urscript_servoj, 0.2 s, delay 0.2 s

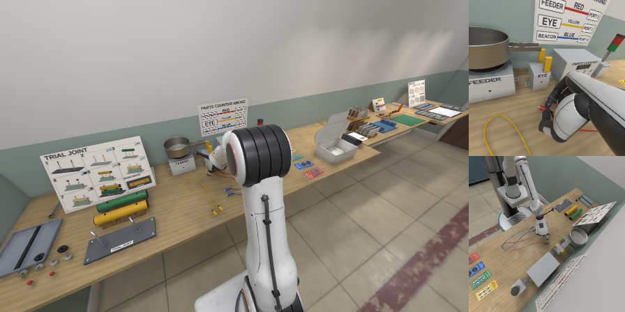R joints 8 18 114 -34 7 70, 712 -63 58, 25 30 -92, 76 -65 0, 0, tips 24 52 155, 26 80 157, 10 64 89, -15 61 80, -31 59 73. Torso joints 426. Base. Camera 20 118 707, 71 -35 -60, -44 -90 0
servoj([0.1429, 0.3198, 1.9931, -0.5984, 0.1184, 1.2164])
rq_move(255)
set_thumb([0.024, 0.052, 0.155])
set_index([0.026, 0.080, 0.157])
set_middle([0.010, 0.064, 0.089])
set_ring([-0.015, 0.061, 0.080])
set_little([-0.031, 0.059, 0.073])
set_torso([0.426])
set_base([0.000, 0.000, 0.0000])

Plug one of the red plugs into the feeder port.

servoj([-0.0285, 0.2737, 1.9652, -0.8488, 0.5107, 1.6207])
set_thumb([0.026, 0.065, 0.149])
set_index([0.028, 0.068, 0.151])
set_ring([-0.014, 0.060, 0.080])
set_base([0.000, 0.000, 0.0001])
